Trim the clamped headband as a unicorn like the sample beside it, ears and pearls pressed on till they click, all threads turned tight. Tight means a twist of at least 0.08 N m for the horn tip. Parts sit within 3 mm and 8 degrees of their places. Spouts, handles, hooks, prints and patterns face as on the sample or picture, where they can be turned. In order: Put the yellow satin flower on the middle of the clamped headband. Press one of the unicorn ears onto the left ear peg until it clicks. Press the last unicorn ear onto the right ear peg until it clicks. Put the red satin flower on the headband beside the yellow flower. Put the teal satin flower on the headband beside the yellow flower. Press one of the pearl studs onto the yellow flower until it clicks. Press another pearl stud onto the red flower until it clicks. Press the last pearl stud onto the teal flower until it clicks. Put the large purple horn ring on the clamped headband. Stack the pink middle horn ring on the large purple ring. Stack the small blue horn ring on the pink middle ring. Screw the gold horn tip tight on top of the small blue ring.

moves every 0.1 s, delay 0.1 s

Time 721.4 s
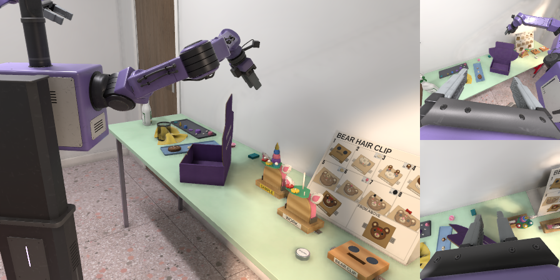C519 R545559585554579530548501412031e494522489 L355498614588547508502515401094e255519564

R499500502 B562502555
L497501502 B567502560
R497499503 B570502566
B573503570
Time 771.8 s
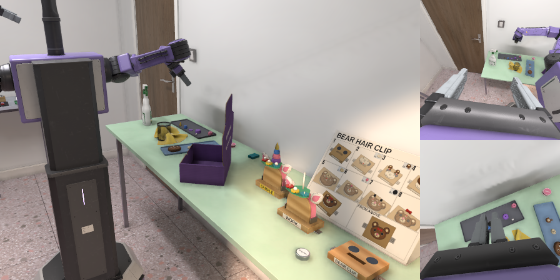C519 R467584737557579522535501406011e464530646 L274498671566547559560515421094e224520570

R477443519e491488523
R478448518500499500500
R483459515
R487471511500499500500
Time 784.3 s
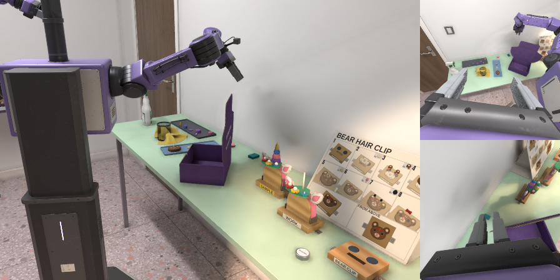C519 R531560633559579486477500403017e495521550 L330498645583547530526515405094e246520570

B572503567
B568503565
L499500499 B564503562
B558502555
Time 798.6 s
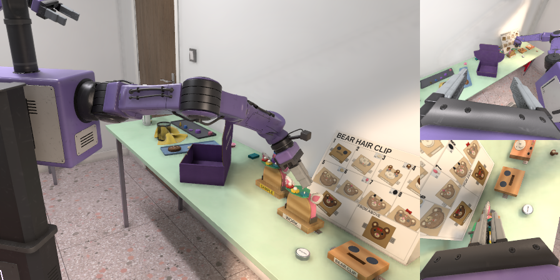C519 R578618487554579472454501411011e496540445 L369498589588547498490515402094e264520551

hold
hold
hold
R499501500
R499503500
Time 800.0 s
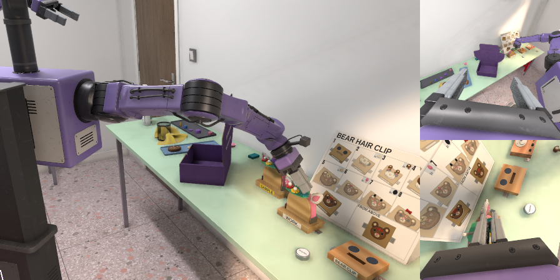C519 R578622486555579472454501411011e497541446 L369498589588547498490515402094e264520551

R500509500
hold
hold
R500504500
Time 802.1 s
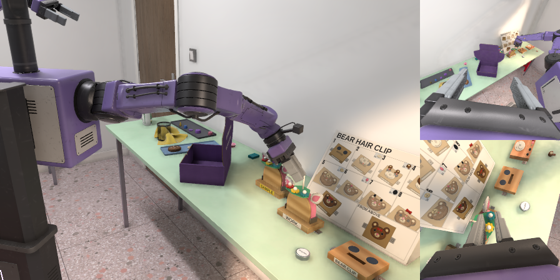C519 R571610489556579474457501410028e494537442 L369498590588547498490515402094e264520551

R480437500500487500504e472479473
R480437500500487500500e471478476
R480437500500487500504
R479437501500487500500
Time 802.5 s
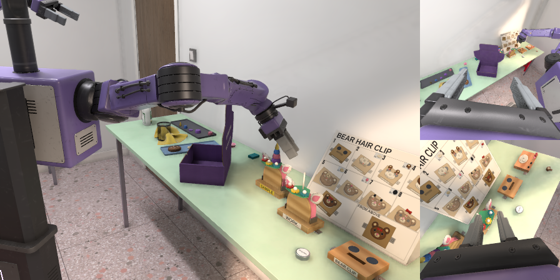C519 R565592489559579482469501405032e485530433 L369498589588547498490515402094e264520551

R479437501500487500504
R480440500500487500500
R482445500500488500500e482500486
R486457500500491500500e490508489
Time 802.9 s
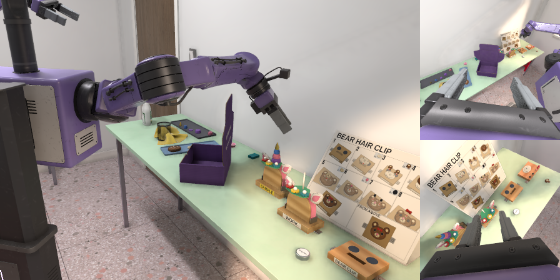C519 R558572489561579490483501401040e476526427 L369498590588547498490515402094e264520551

R490469500500494500500e497512493
R495483500e500510496
R499492500500498500500
R500498500
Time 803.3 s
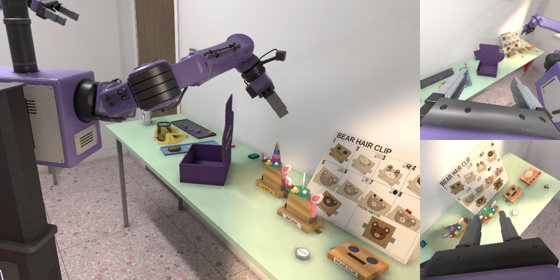C519 R554560489562579496492501400040e473528424 L369498589588547498490515402094e264520551

hold
hold
B502500502
B508500508
B518500516
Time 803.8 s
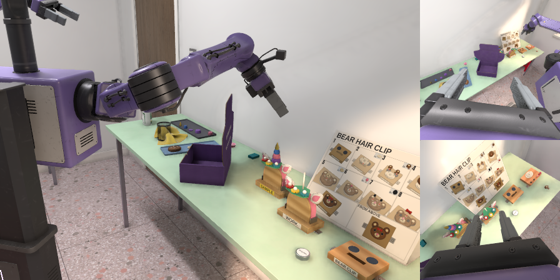C519 R554559489562579496492501400040e473529424 L369498589588547498490515402094e264520551

B528500523
R500500506 L499502506 B538500526
B546500533
B553501542
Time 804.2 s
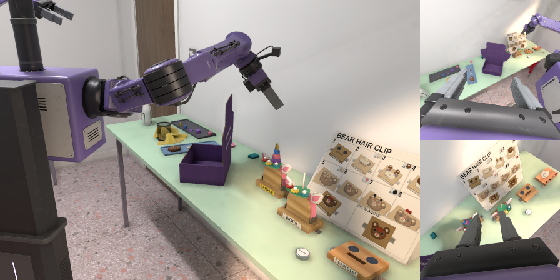C519 R554559515562579502501502400040e479529443 L361498598588547506498515401094e259520552

R499500502 B559501550
L498500501 B565502557
R498499503499500500500 B570502562
B572503568
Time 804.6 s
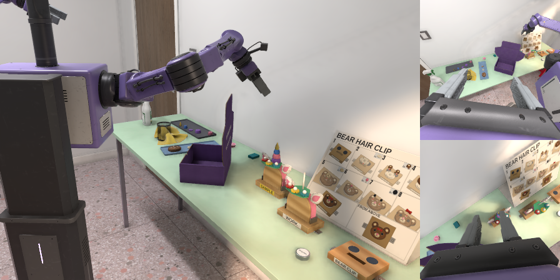C519 R550560565561579511516501401040e486529482 L347498619586547518513515402094e253520558

L498501502 B574503570
B574503572
B573503571
B570503570
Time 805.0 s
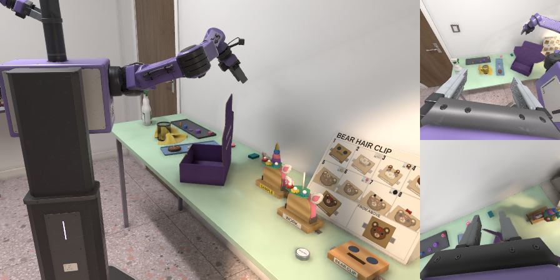C519 R533560629557579522535500406040e486528535 L323498643581547535531515406094e243520564

B566503568
B561503562
B555503556
B549502548
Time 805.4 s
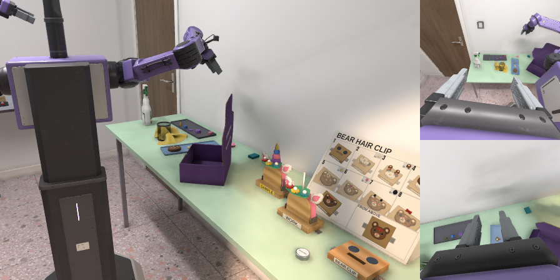C519 R505560685553579532551500414040e477528583 L296498659573547549548515414094e232520565

R501499497 B541501539
B531501530
R502500497 L502499498 B521501522
B512500513
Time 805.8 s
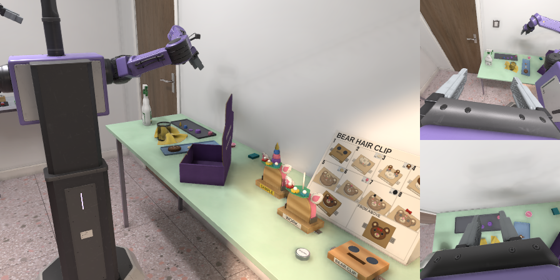C519 R482560716549579538561500421040e467528612 L278498666567547557558514420094e226520566

R503499495 L503498497
hold
R502500498
hold
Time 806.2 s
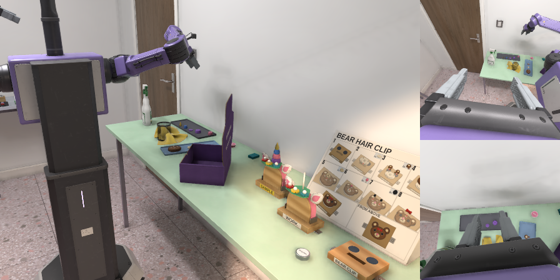C519 R479560721548579539563500422040e465529617 L275498667566547559560515421094e225520566

L499501501
hold
hold
hold
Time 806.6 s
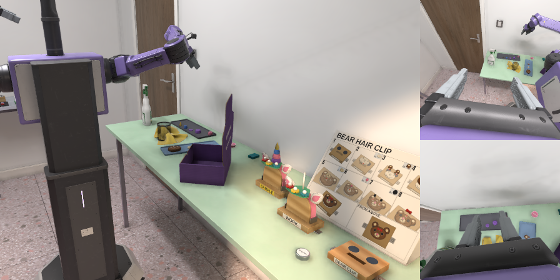C519 R479560720548579539563501422040e465529617 L275498667566547559560515421094e225520566

R500509499e503509500
R499520500e505517500
R498537500
R498550500
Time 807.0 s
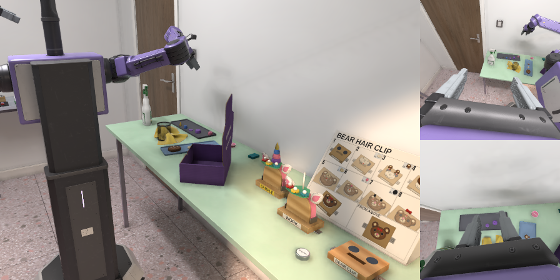C519 R479562720548579539563501422040e465531617 L275498666566547559560515421094e225520566

R497561499
R497566499
R496569498e503516500
R496569498e503515502
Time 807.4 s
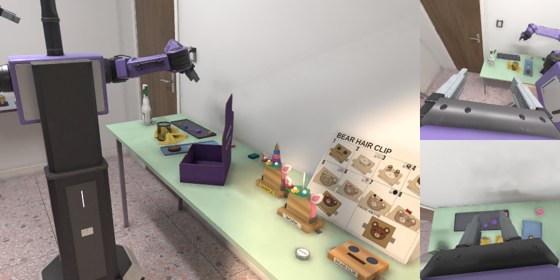C519 R478580720548579539563500422040e467538616 L275498666566547559560515421094e225520566

R496570498e503513506
R496569499
R497570498500499501500
R497570498
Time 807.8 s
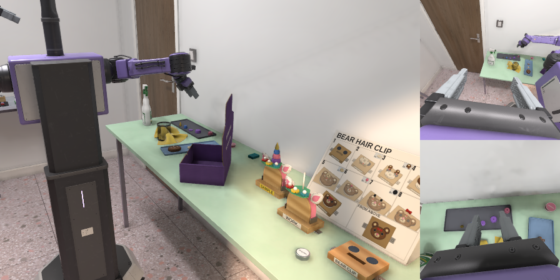C519 R477603720548579539563500422040e468543618 L275498666566547559560515421094e225520566

R497570498
R496568499e504517521
R499564500e503515525
R501557502e502515525 Le500500500
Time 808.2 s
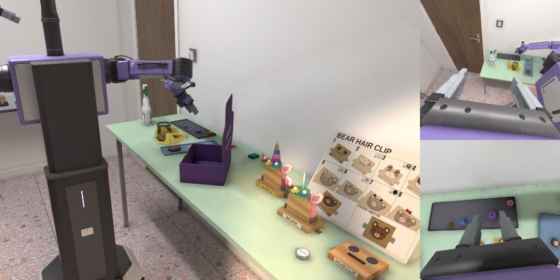C519 R476626719547579539563501423040e469549623 L275498666566547559560515421094e225520566

R505544504
R507530506
R506516504
R503507502
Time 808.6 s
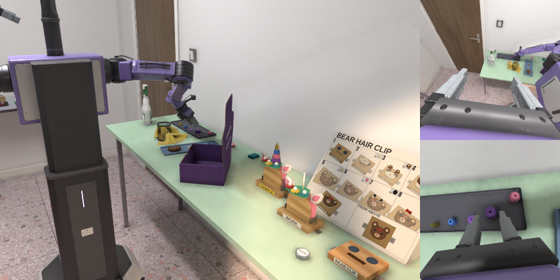C519 R477642721547579539563501423040e469553630 L275498667566547559560515421094e225520566

hold
hold
R504506504
R508513507
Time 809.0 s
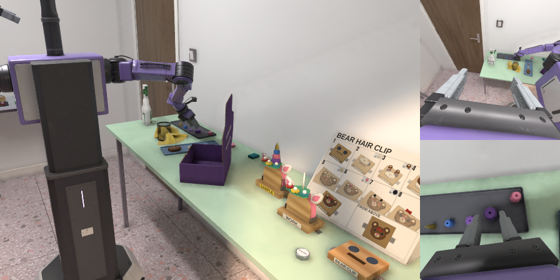C519 R478644721547579539563501423040e469554631 L275498666566547559560515421094e225520566

R511520510
R513522511
R511519510
R509514507
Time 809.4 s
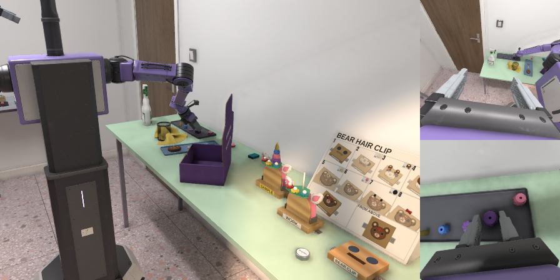C519 R481649724547579539563501423040e469556636 L275498667566547559560515421094e225520566

R505508504
hold
hold
hold
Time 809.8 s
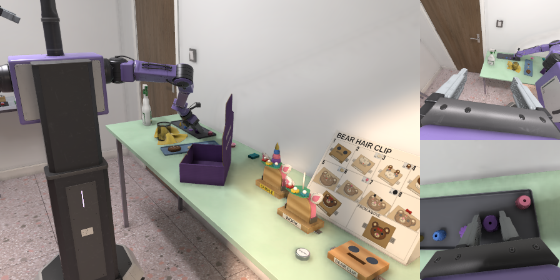C519 R483653726547579540563501423040e469558639 L275498666566547559560515421094e225520566

R500500500500500499497
hold
hold
R500500500500500500497
hold
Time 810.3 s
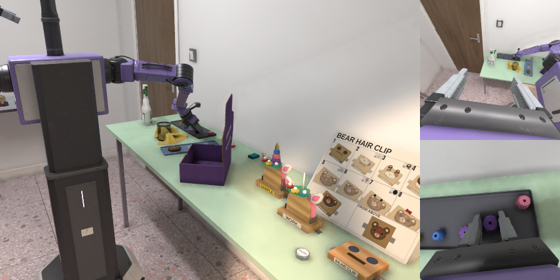C519 R483653726547579539563501423037e469558639 L275498666566547559560515421094e225520566

R500500500500500500497
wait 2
R500500500500500500496
R500500500500500500509
hold
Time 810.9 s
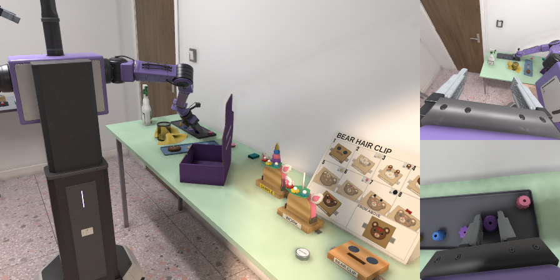C519 R483653726547579539563501423034e469558639 L275498666566547559560515421094e225520566

hold
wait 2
R500491500
R499481500
R497466500500499500500
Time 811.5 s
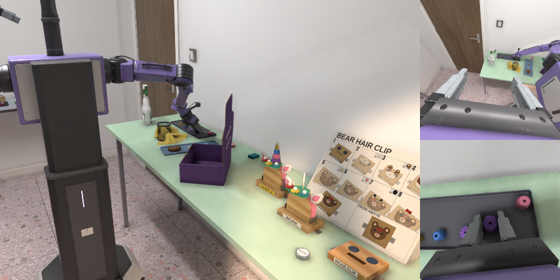C519 R483652726547579539563500423034e469558639 L275498667566547559560515421094e225520566

R494455501500497501500
R489445501500495500500
R484438502500493500500e501479476 Le500499500
R480435503500492500500
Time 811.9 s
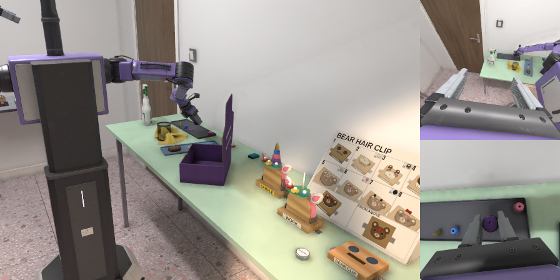C519 R481637726546579541566501425034e469554632 L275498666566547559560515421094e225520566

R479433503500491500500
R479433504500491500500
R479432503500491500500
R479432503500491500500
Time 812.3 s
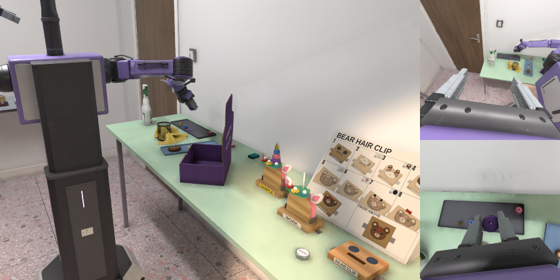C519 R474615727541579545573501432034e469548625 L275498666566547559560515421094e225520566

R479433503500491500500e497484489
R478433504500491500500
R478433503500491500500
R478433503500491500500
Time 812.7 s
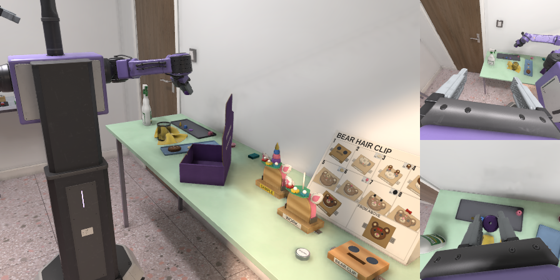C519 R468596728537579549579501438034e468543620 L275498666566547559560515421094e225520566

R479433503500491500500
R479433503500491500500e499488504
R479433504500491500500e499486508
R479436503500491500500e498484511
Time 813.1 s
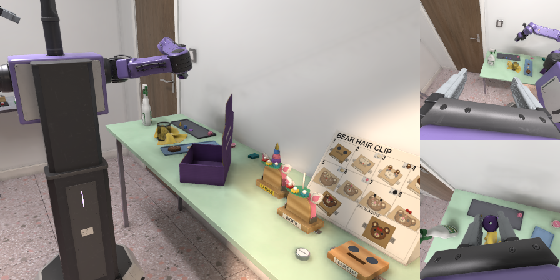C519 R461574729532579552585501447034e468539620 L275498666566547559560515421094e225520566

R481441503500492500500e498485513
R485453502500494500500
R489467502500495500500
R494482501
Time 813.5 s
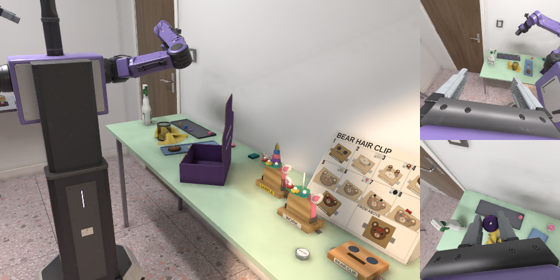C519 R454553730527579555589500455034e467534624 L275498666566547559560515421094e225520566

hold
hold
R500499500
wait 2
B498500498
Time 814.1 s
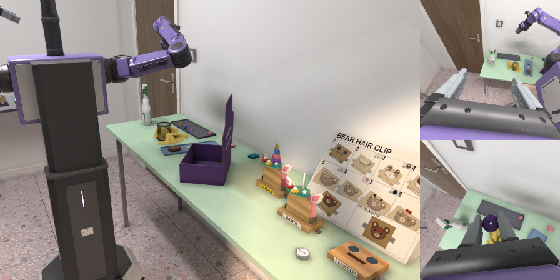C519 R453549730526579556590500457034e467533625 L275498666566547559560515421094e225520566

B492500493
B483500484
B472501474
R503499496 L504498496 B463501464
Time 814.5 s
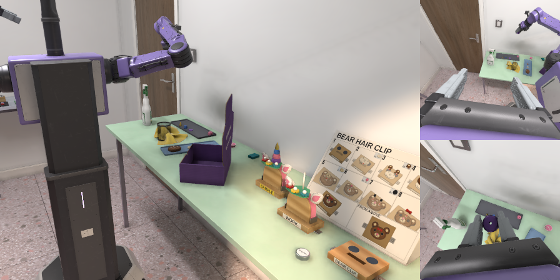C519 R455550728527579555590500456034e469533621 L276499666567547558559514421094e226520565

R504499495501500501500 B454502457
B447502452
B441503445
R500499498 B436504441
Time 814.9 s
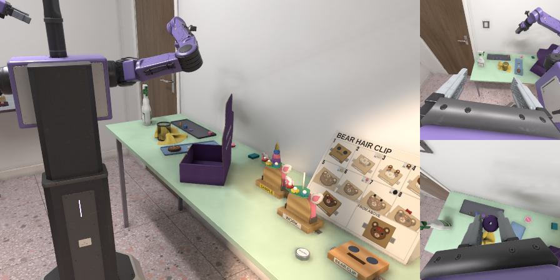C519 R481550698533579552584501446034e481534592 L296498658573547550549515414094e233520564

B431504436
B427505436
L500499498 B425505434
R500499498 B425505433
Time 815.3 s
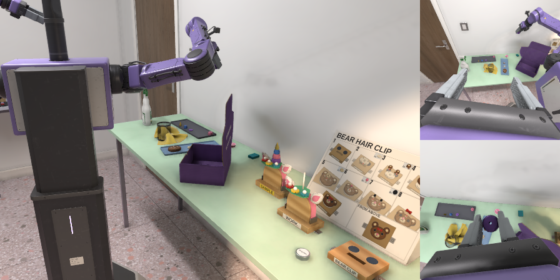C519 R507550656540579546575501434034e492534545 L318498645579547538536515408094e243520561

B426505435
B428505436
B431504439
B435504445
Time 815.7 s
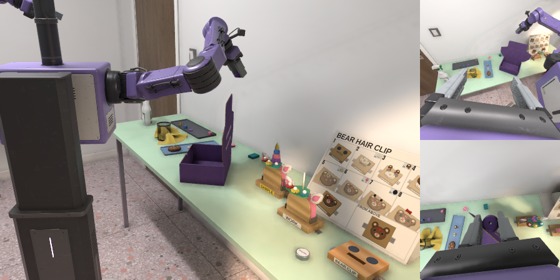C519 R533550590549579537559501419034e495534491 L346498619586547521515515402094e254519555

R498499501 B441503449
B448503454
B456502462
R499500504 B465502470
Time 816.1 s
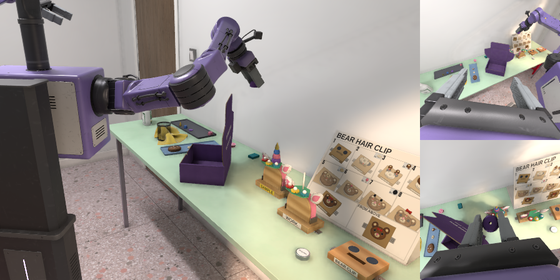C519 R542549541554579530547501411034e490534449 L362498597588547508501515401094e261519548

L499501503 B474501479
B484501486
R500501505 L498501503
hold
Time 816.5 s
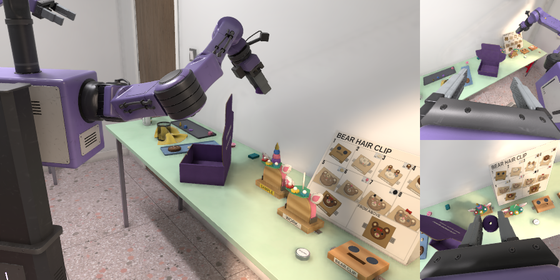C519 R543549519556579526541501409034e485534430 L367498587588547502494515401094e264520544

R500501504
hold
hold
hold
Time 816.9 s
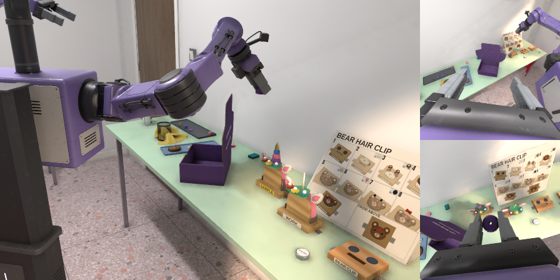C519 R543550519556579525540501408034e485534430 L367498588588547501494515401094e263520544

hold
hold
hold
R504507498
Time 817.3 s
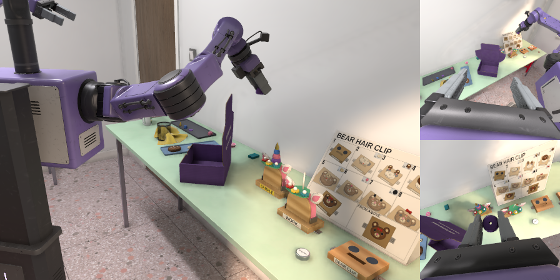C519 R544550518556579525540501408034e485534430 L367498587588547501493515401094e264520544

R510515494
R519529489
R527540486
R532549483500501500500
